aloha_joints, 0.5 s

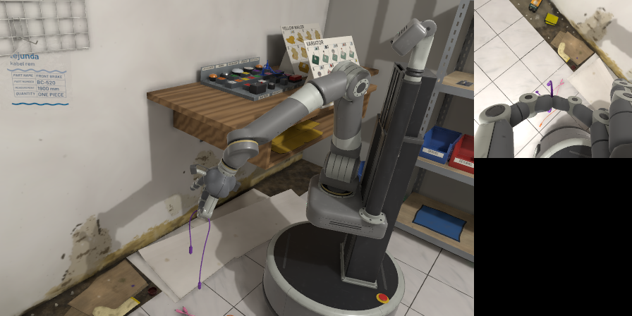R joints -78 18 -34 106 -22 46 113, 507 381 670, 43 4 -90, 29 -95 9, 0, tips 0 -12 159, 30 105 172, 0 6 161, -30 95 176. Torso joints 345. Base. Camera 218 1287 1351, 18 -87 -45, -97 -23 7
[-1.353, 0.311, -0.599, 1.859, -0.382, 0.803, 1.971, 0.00, 0.000, -0.012, 0.159, 0.030, 0.105, 0.172, 0.000, 0.006, 0.161, -0.030, 0.095, 0.176, 0.345, 0.000, 0.000, 0.000]

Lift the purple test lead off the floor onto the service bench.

[-1.350, 0.323, -0.595, 1.871, -0.372, 0.776, 1.982, 0.00, 0.000, -0.002, 0.153, 0.030, 0.109, 0.170, 0.000, -0.010, 0.150, -0.030, 0.095, 0.176, 0.391, 0.000, 0.000, 0.000]
